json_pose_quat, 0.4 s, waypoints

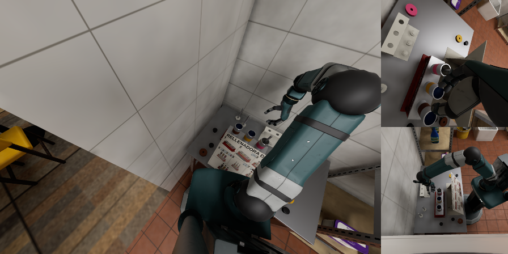R 530 -150 322, 20 50 -84, -72 -50 -48, 35, tips 15 22 124, 24 71 126, 7 72 126. Base. Camera 6 189 931, 49 12 -86, 24 -97 0
{"arm": {"position": [0.530, -0.150, 0.322], "rotation": [0.284, -0.867, 0.410, 0.016], "gripper": 0.035, "thumb": [0.015, 0.022, 0.124], "index": [0.024, 0.071, 0.126], "middle": [0.007, 0.072, 0.126]}, "base": [0.000, 0.000, 0.000]}

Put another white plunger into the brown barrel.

{"arm": {"position": [0.582, -0.126, 0.323], "rotation": [0.318, -0.944, 0.090, -0.017], "thumb": [0.015, 0.023, 0.124]}}
